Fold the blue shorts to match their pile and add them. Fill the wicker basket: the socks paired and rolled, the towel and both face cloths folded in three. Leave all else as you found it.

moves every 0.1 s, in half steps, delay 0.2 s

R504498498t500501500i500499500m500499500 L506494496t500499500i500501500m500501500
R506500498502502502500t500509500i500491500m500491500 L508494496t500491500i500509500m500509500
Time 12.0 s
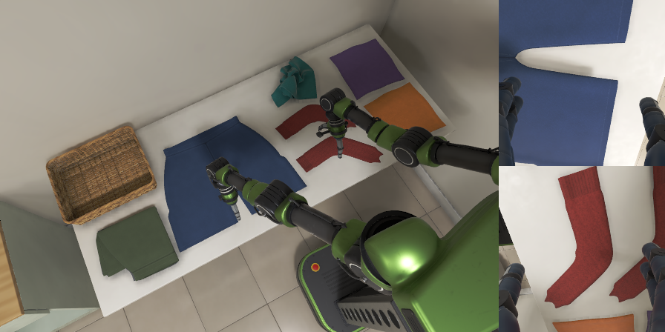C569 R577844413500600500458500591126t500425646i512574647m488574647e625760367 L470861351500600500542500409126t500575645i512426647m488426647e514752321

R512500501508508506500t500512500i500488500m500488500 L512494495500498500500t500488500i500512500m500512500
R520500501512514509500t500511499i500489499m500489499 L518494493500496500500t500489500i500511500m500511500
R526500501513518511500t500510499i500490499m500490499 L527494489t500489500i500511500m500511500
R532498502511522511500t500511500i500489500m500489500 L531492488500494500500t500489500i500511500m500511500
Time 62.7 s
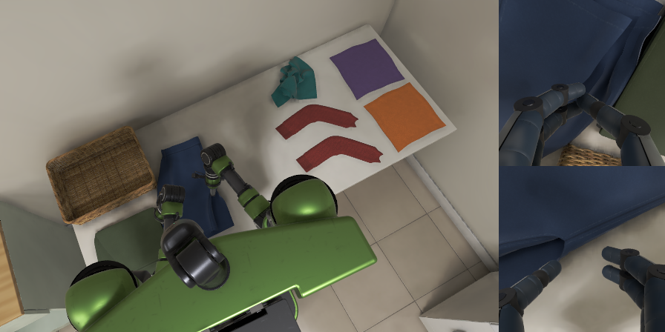C569 R450861373488598518500482598045t500468645i512530646m488530646e512797313 L408864337500600507423505437000t500503644i512495646m488495646e423799258

R502506472512464501500 L501504484494534502500
R501504474512462499500 L501504484496536502500
R501504474512462499500 L501502484500536500500
R501504474512462499500 L501502484500536500500
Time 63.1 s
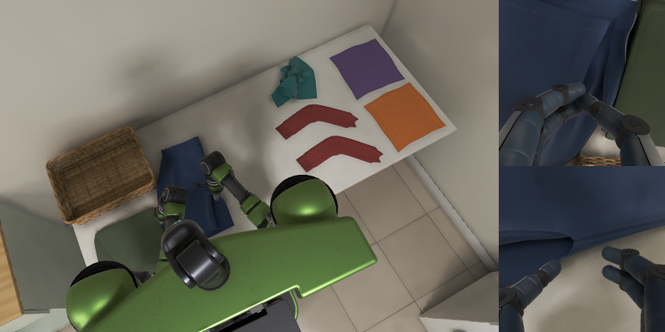C569 R450862368482596523480474594045t500468645i512530646m488530646e515798308 L408864334500600500412500452000t500503644i512495646m488495646e423799257

R502506472510462499500 L501504484500538500500
R501504474510460497500 L499504484500538500500
R501506474510460497500 L499504484502538500500
R501506474510460497500 L501502484502536500500
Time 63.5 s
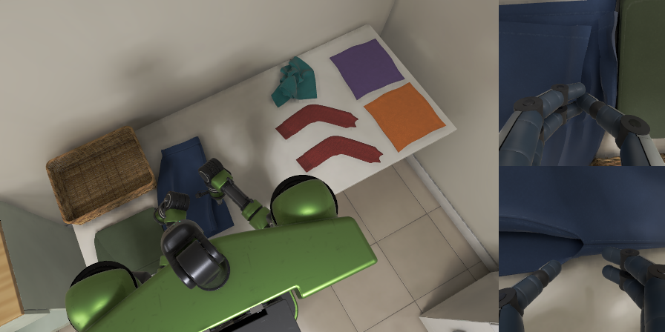C569 R450863364477594525458468585045t500468645i512530646m488530646e517799305 L408865332500600499404500474000t500503644i512495646m488495646e423799251

R499506474508460494500 L501502484502538500500
R499504474508460494500 L501502484500538500500
R499504474506458492500 L499504484500538500500
R501504476506460492500 L501504484500536500500
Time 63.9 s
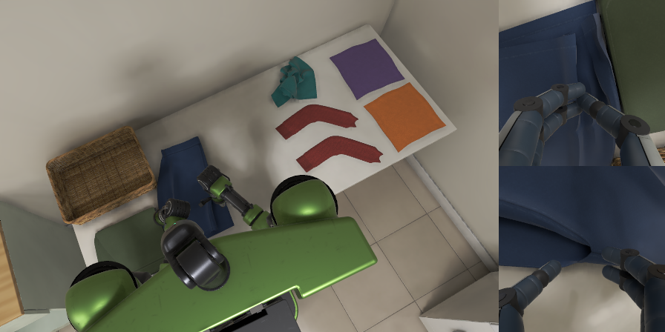C569 R450865360473593524438464570045t500468645i512530646m488530646e519799302 L408866329500600500400500497000t500503644i512495646m488495646e423799244

R501504476506460492500 L501504484502536500500
R501504476504460492500 L501504484502538500500
R499504474504460492500 L501502484502538500500
R499504474505460490500 L501502482500538500500
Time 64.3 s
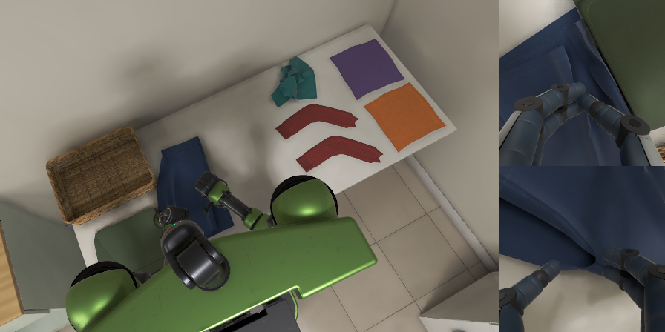C569 R450865355472594521421465550045t500468645i512530646m488530646e521799301 L408867326500600499402500520000t500503644i512495646m488495646e423798238

R499506474505460490500 L501502484500536500500
R501506474503462490500 L501504484500538500500
R501504476501462488500 L501504484502536500500
R499504476501464488500 L501504484502536500500
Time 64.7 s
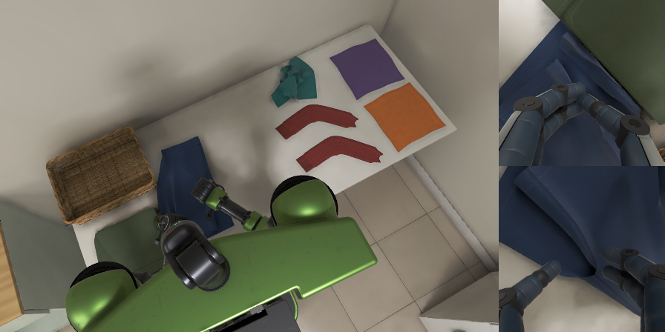C569 R450866351472595516409469528045t500468645i512530646m488530646e521799300 L408867324500600499409500542000t500503644i512495646m488495646e423797232

R499504476501466488500 L499502486502534500500
R499504476501468488500 L501502486500534500500
R499502480501472488500 L501502486500532500500
R499502480499474488500 L501502486500530500500
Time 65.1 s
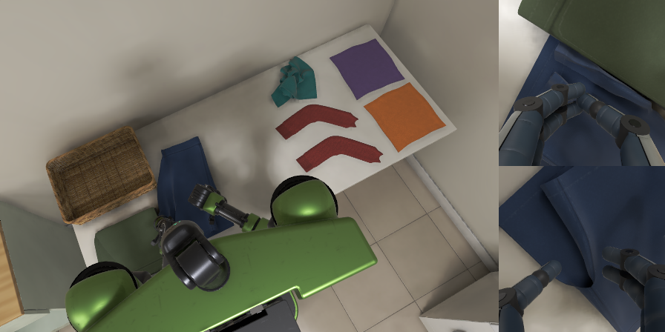C569 R450867347476596511403475506045t500468645i512530646m488530646e521799300 L407868321500600500421500561000t500503644i512495646m488495646e424796226

R499504482499476488500 L501502488502528500500
R499504482499476490500 L501502490502526500500
R499502484499478490500 L501502488500524500500
R501502484498480492500 L501502490500522500500
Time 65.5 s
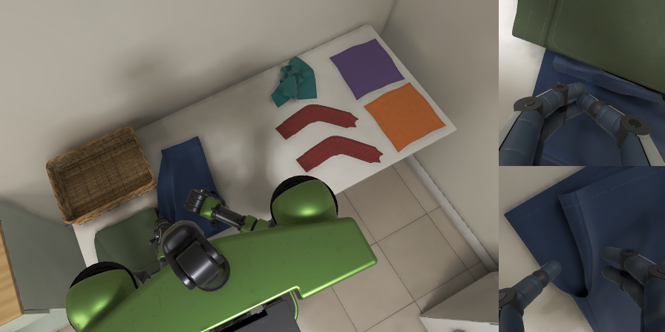C569 R450868343482598507402483490045t500468645i512530646m488530646e519799300 L407869319500600500434500575000t500503644i512495646m488495646e426794222

R501502486498482492500 L501502490500520500500
R501502486500484492500 L502500492500518500500
R501502488500486492500 L502500492500518500500
R501502488498488494500 L502500494500516500500
